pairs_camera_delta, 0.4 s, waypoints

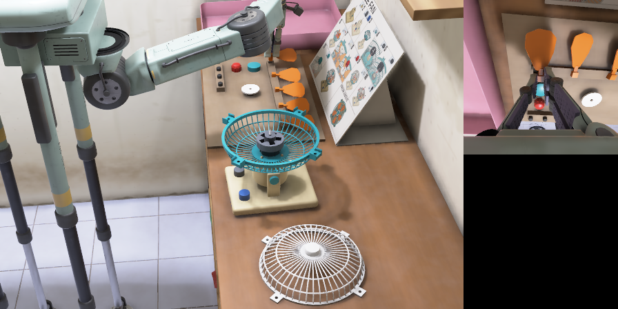R 119 -315 2137, -4 81 58, 13 58 -80, 11. Base. Camera 1084, -3 -81 -59

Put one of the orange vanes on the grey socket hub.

position x=-8 y=+12 z=-96 rotation rx=-0.6 ry=-22.5 rz=-16.9 grip=-11 | base forward=+0 left=+0 turn_left=+0.0
